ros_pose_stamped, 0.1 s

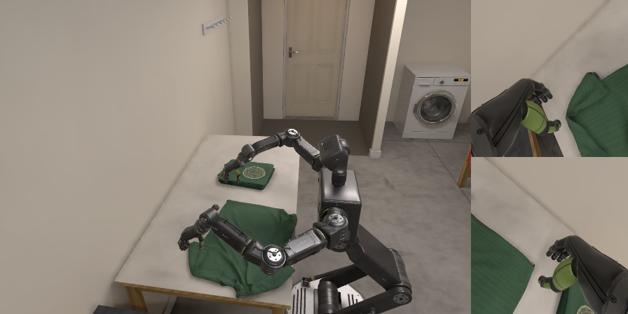R 582 -217 175, -1 0 -100, 100 0 -1, 46, tips 15 17 125, 21 78 125, 4 77 125, -12 79 122, -28 81 109. L 644 304 170, -1 1 -100, -99 15 1, 49, tips 15 -15 125, 21 -79 125, 4 -79 126, -13 -79 122, -28 -81 109. Base. Camera 186 1280 1201, 21 -85 -49, -98 -20 -6
right_pose: {position: {x: 0.5821, y: -0.2175, z: 0.1751}, orientation: {x: -0.707, y: -0.707, z: 0.003, w: 0.002}}
right_gripper: {position: 0.0458}
right_thumb: {thumb_x: 0.0150, thumb_y: 0.0167, thumb_z: 0.1246}
right_index: {index_x: 0.0209, index_y: 0.0775, index_z: 0.1253}
right_middle: {middle_x: 0.0039, middle_y: 0.0773, middle_z: 0.1250}
right_ring: {ring_x: -0.0123, ring_y: 0.0786, ring_z: 0.1217}
right_little: {little_x: -0.0277, little_y: 0.0806, little_z: 0.1094}
left_pose: {position: {x: 0.6436, y: 0.3038, z: 0.1696}, orientation: {x: 0.651, y: -0.759, z: -0.004, w: 0.001}}
left_gripper: {position: 0.0492}
left_thumb: {thumb_x: 0.0151, thumb_y: -0.0148, thumb_z: 0.1247}
left_index: {index_x: 0.0210, index_y: -0.0791, index_z: 0.1255}
left_middle: {middle_x: 0.0040, middle_y: -0.0789, middle_z: 0.1256}
left_ring: {ring_x: -0.0129, ring_y: -0.0794, ring_z: 0.1215}
left_little: {little_x: -0.0280, little_y: -0.0815, little_z: 0.1088}
base: {forward: 0.0000, left: 0.0000, turn_left: 0.000}

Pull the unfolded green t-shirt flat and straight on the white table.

right_pose: {position: {x: 0.5834, y: -0.2163, z: 0.1710}, orientation: {x: -0.704, y: -0.710, z: 0.001, w: -0.002}}
right_gripper: {position: 0.0454}
right_thumb: {thumb_x: 0.0148, thumb_y: 0.0161, thumb_z: 0.1246}
right_index: {index_x: 0.0210, index_y: 0.0781, index_z: 0.1252}
right_middle: {middle_x: 0.0038, middle_y: 0.0781, middle_z: 0.1250}
right_ring: {ring_x: -0.0122, ring_y: 0.0793, ring_z: 0.1215}
right_little: {little_x: -0.0277, little_y: 0.0804, little_z: 0.1094}
left_pose: {position: {x: 0.6438, y: 0.3052, z: 0.1654}, orientation: {x: 0.647, y: -0.762, z: -0.004, w: 0.001}}
left_gripper: {position: 0.0496}
left_thumb: {thumb_x: 0.0152, thumb_y: -0.0146, thumb_z: 0.1247}
left_index: {index_x: 0.0210, index_y: -0.0793, index_z: 0.1255}
left_middle: {middle_x: 0.0041, middle_y: -0.0791, middle_z: 0.1256}
left_ring: {ring_x: -0.0129, ring_y: -0.0789, ring_z: 0.1216}
left_little: {little_x: -0.0279, little_y: -0.0809, little_z: 0.1087}
base: {forward: 0.0001, left: 0.0001, turn_left: 0.000}
